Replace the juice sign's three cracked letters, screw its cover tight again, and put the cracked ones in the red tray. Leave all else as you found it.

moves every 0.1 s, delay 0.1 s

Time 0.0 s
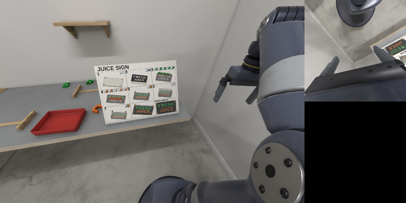C540 R575564328500600500400500509110e539529256 E505541

hold
E510499
E535496
E568491
E596488
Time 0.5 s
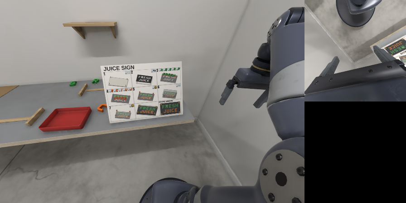C540 R579564324500600500401500513110e540529254 E512540

E610486
E604487
E579490
E546494
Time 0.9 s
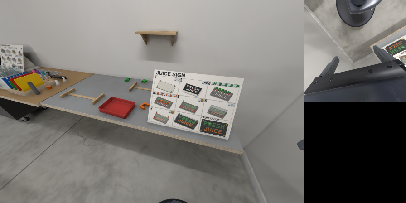C538 R610566280500600500415500553110e546531232 E538537

hold
hold
hold
hold
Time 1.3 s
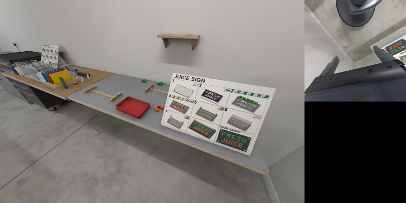C536 R614563262500600500425500566110e543528226 E542536

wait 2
R500499500
R500497500
R500493500e500493500
R500489499e499487500
R500485499e499483500
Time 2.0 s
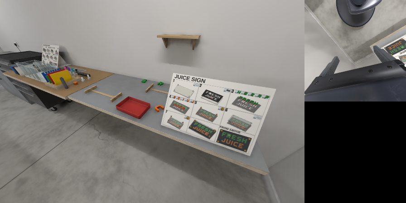C536 R614561262500600500425500566110e543525225 E542536

R500482500e500481500
R500478500e501479500
R501476500e501479501
R501474499e502479501
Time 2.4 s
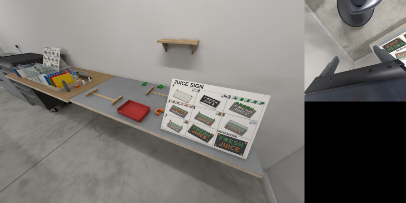C536 R618563261500600500426500567110e546527225 E542536

R500477499e501479500
R500480500e500480500
R500480500e500480500
R500479500e500480500
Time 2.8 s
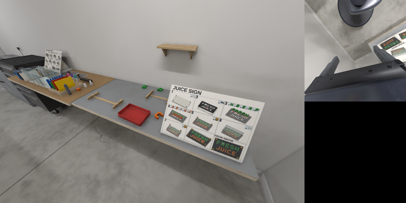C536 R618559261500600500426500567110e546525225 E542536

R500480500e500480500
R500480500e500480500
R500480499e500480500
R500481499e500480500
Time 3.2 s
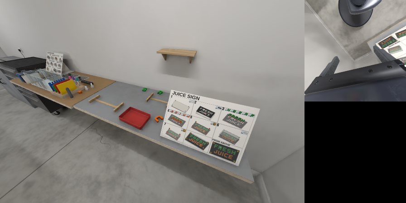C536 R619558256500600500426500567110e547524220 E542536

R500481500e500480500
R500479500e500480500
R501479500e500479500
R501479499e500479500
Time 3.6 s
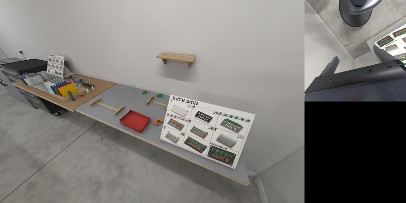C535 R618560258500600500426500568110e546526223 E542536

R500480499e500479500
R500479500e500479500
R500479500e500479500
R500479500e500479500
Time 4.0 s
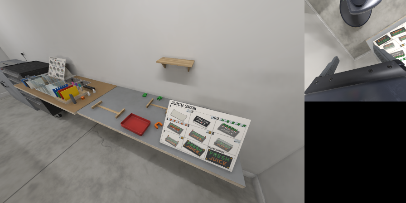C536 R617563260500600500427500568110e545528226 E542536

R500479500e500480500
R500479500e500480500
R500481499e500480500
R500480499e500480500
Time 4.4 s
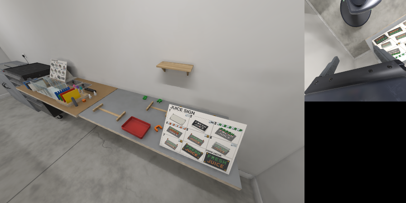C536 R617562258500600500426500567110e545528222 E542536

R500480500e500480500
R500480500e500480500
R500481500e500480500
R501481499e500480500
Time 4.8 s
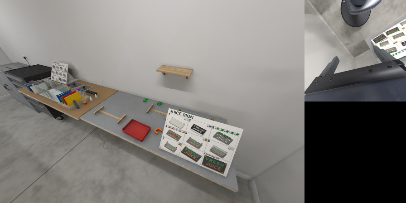C537 R618562258500600500426500568110e546527223 E542536

R501480499e500480500
R500480500e500480500
R500483500e499480500
R500487499e498481499
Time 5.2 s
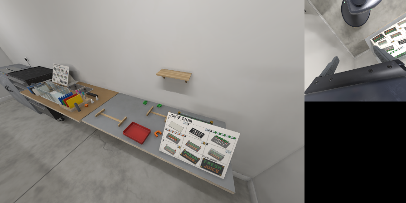C536 R616562260500600500426500567110e545527223 E542536

R500491499e499487499
R500495500e500494500
R500498500
hold
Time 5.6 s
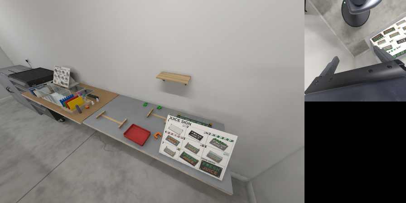C536 R617565261500600500425500567110e545529224 E542536

hold
E492503
E469510
E437520
E404531
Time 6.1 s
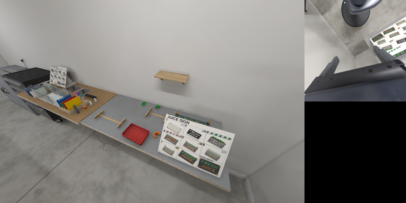C536 R617565263500600500424500565110e545529225 E538537

E380538
E370541
E377539
E400532
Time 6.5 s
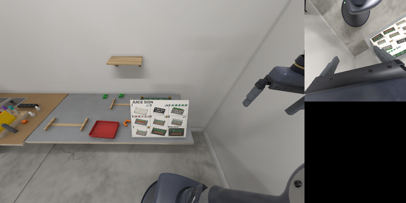C543 R594563309500600500404500530110e543528246 E509547

E434522
hold
hold
hold
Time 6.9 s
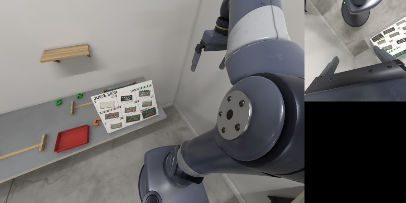C552 R556561338500600500401500488110e536525260 E492552

hold
hold
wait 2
B500502501
B502508503
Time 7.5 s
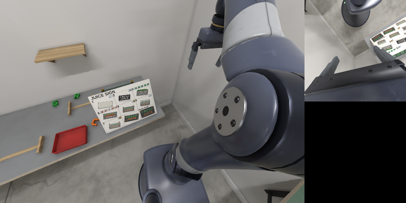C552 R549561342500600500401500486110e530525263 E492552

B503516505
B505524507
B506531509
B507538512
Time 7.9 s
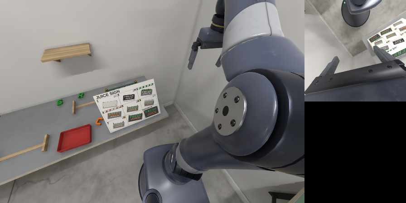C552 R552559341500600500401499485110e534524262 E492552

B508544514
B510550515
B510555517
B511559519
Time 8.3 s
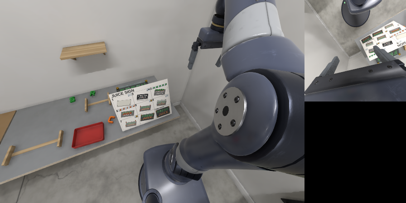C552 R544560343500600500401500485110e526524264 E492552

B511563520
B512566520
B512567520
B513570522
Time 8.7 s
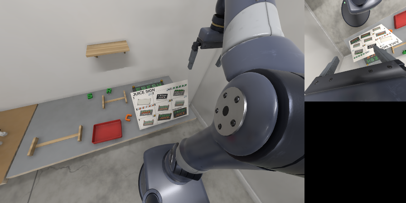C552 R544558341500600500401500486110e525523263 E492552

B513570522
B513569521
B512568521
B511566521
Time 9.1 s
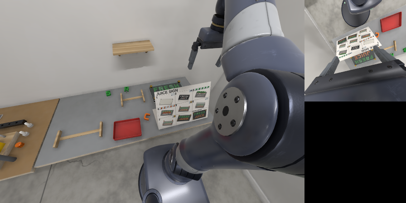C553 R546556342500600500401500485110e529521263 E492552

B511562520
B511559518
B510554516
B509550516
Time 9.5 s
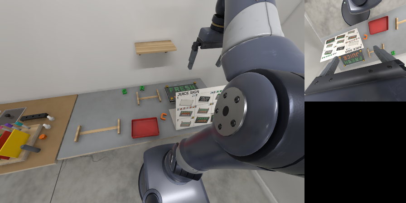C552 R541561340500600500401500486110e523526261 E492552

B508543514
B507536511
B506530509
B505524507
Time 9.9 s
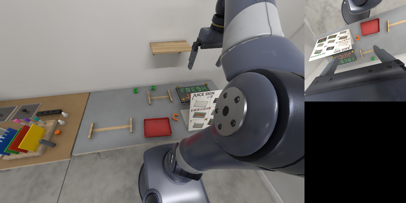C552 R549557339500600500401500486110e531521261 E492552

B503516505
B501507503
hold
hold
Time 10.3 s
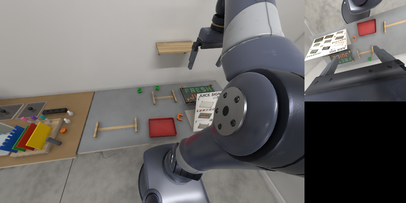C553 R551559340500600500401500486110e532524262 E492552

hold
hold
R504503502500503499460
R510506504499506499460
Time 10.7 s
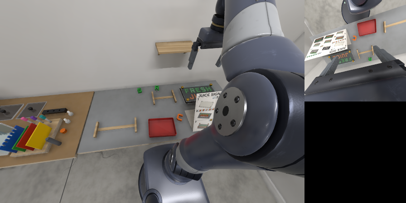C553 R551560341500600500401500488105e532524262 E492552

R516510506498509498460
R521514508498512497460
R525517510497514496463
R528519511497516496500
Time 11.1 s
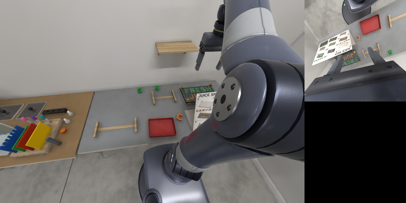C553 R559566344504600496400504505069e533524268 E492552

R529519512497517496500
R529519512497518495500
R529519512497518495500
R528519511497517496500
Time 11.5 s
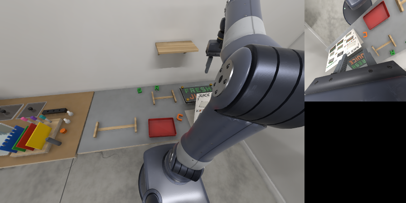C553 R572574350508599489406511531050e537525278 E492552

R528519511497517496500
R528519511497517495500
R528519512497517495500
R529520511497518495500
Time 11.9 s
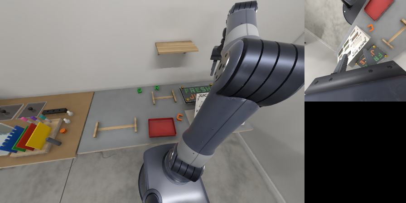C553 R584583355511598482418519554050e543528289 E492552

R528520511497518495500
R528519511497517495500
R528519511497517496500
R527519511498517496500
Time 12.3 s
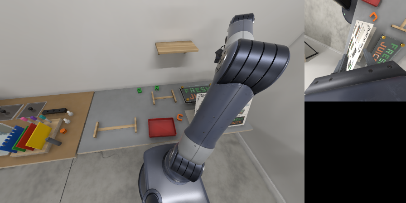C553 R597592360511596474437527573050e551534301 E492552

R527519511497517495500
R527519511497517495500
R527519511497517496500
R526519511497517496500
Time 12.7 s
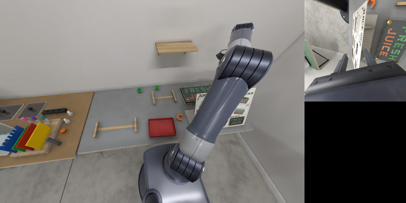C553 R609600366509594466460535585050e561543313 E492552

R526519511497517495500
R524519509498515496500
R519521506498512497500
R514524502498509497500
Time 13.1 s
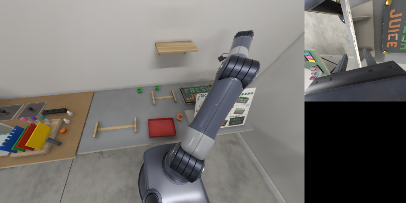C553 R619609370506592461483540590050e570555322 E492552

R507522499499505498500
R502516498
R500508498
hold
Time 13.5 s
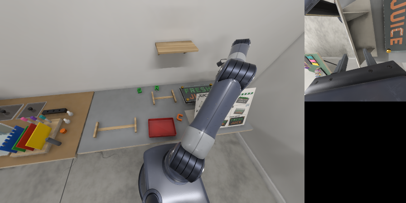C553 R621617370506591459488541590050e571557324 E492552

hold
hold
R499499499
R498498498
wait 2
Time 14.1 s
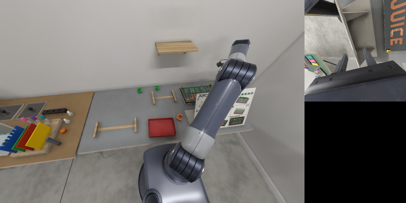C553 R621616370506591459487541590050e571557323 E492552

hold
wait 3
R500502497498500500484
R500506494496500500500
R501510491494500499500
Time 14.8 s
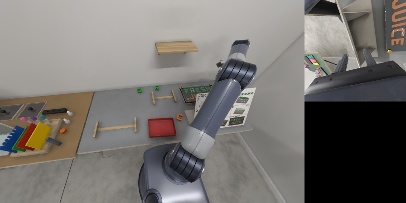C553 R621618369506590457487544589040e571557324 E492552

R501512490493500499500
R501514490
R500515489
R500513490
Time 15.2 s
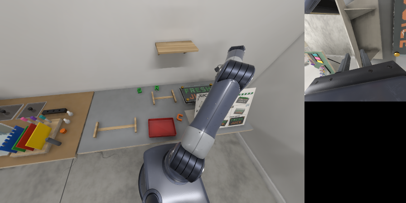C553 R622624364507587451488549586034e572558324 E492552

R500510493500500500500
R500505496
hold
hold
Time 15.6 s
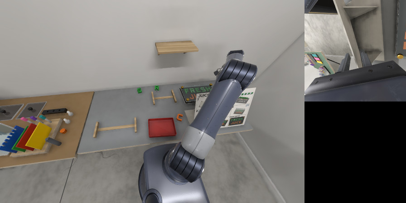C553 R622627363507587451488550586034e572557323 E492552

R500499499500500500466
hold
hold
hold
hold
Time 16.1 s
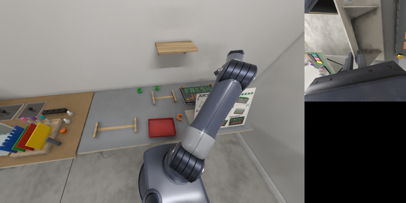C553 R622627363507587451488550586006e572558323 E492552

hold
hold
hold
R499493499
R500486498501500500500
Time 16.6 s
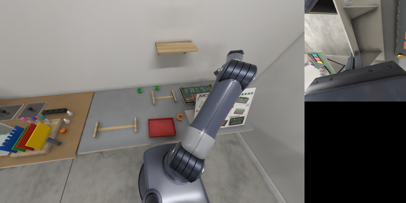C553 R622626363506587451488550586003e572557323 E492552

R500478496504500500500
R500474494506500500500
R500468492508500501500
R500466492508500501500
